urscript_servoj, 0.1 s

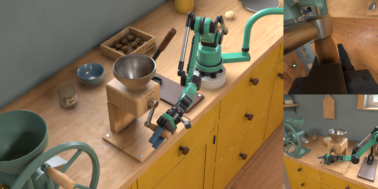R joints 24 46 142 -42 30 136, 451 -268 1000, 65 -66 -37, -26 26 -93, 29. Camera 1476 -340 2075, -76 3 -65, 8 100 -5
servoj([0.4204, 0.7979, 2.4803, -0.7387, 0.5216, 2.3782])
rq_move(158)

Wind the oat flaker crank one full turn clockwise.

servoj([0.4436, 0.7703, 2.2980, -0.6982, 0.5077, 2.3328])
rq_move(169)
